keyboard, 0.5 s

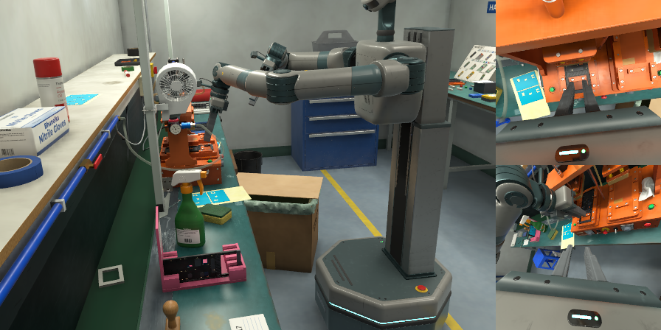R 8 355 1808, -43 66 -61, -9 64 76, 31. L -175 473 1684, -31 95 -4, -12 0 99, 20. Base. Camera 632, -1 33 94, 100 3 0

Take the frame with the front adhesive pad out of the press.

L> f21
